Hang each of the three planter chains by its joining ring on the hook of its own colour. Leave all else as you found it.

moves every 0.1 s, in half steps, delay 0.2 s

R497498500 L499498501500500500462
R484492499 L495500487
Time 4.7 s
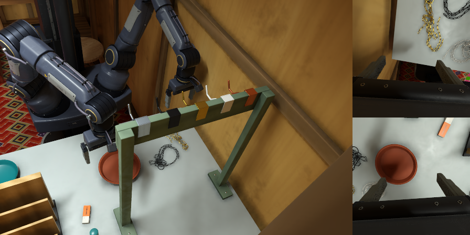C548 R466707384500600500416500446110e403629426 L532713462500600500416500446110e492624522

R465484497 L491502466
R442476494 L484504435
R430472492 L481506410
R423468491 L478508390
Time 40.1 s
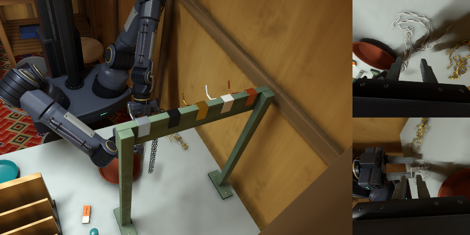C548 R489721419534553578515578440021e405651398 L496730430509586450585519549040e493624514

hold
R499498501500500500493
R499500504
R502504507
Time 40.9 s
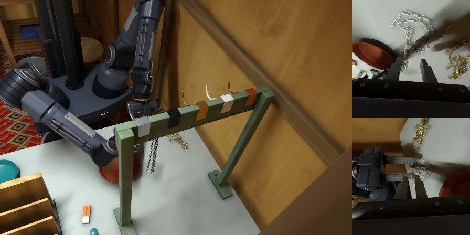C548 R489722421534553578514579440014e405652398 L496730430509586450585519549040e493624514

R502504510
R502504510501500501500
R502506510
R504506510
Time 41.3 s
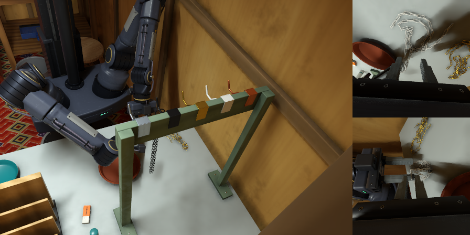C548 R490723422533553578514579440014e406652398 L496730430509586450585519549040e493624514

R503506511500502500500
R502506510
R500504506
hold
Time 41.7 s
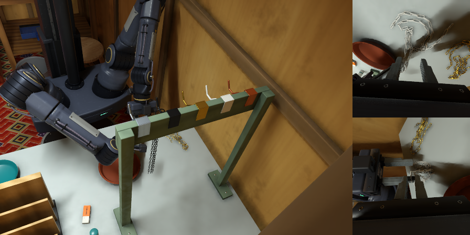C548 R491725425534552578513580441014e407653398 L496730430509586450585519549040e493624514

hold
R499498501
R499498501501500501485
hold
hold
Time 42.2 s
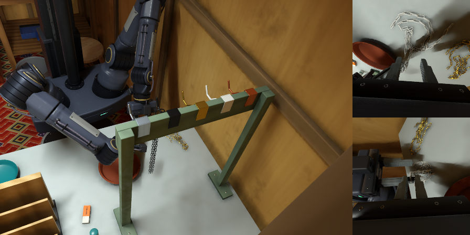C548 R491725425534552578513580441014e408653398 L496730430509586450585519549040e493624514

hold
hold
hold
hold
